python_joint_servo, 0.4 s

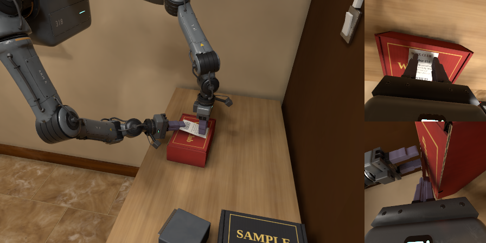R joints 25 12 -98 70 50 -7 -42, 451 102 99, 81 57 -14, -17 0 -99, 0. L joints 83 8 -127 64 -53 9 -29, 542 103 103, 0 0 -100, -1 -100 0, 36. Torso joints 593. Base. Camera 662 -858 797, -18 80 -57, 97 24 4
right.servo_j([0.437, 0.210, -1.708, 1.218, 0.869, -0.127, -0.737])
right.gripper.move(0.000)
left.servo_j([1.442, 0.137, -2.210, 1.114, -0.919, 0.154, -0.511])
left.gripper.move(0.036)
torso.move(0.593)
base.move(0.000, 0.000, 0.000)

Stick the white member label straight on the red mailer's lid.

right.servo_j([0.437, 0.214, -1.710, 1.223, 0.870, -0.129, -0.740])
left.servo_j([1.400, 0.117, -2.222, 1.062, -0.895, 0.153, -0.527])
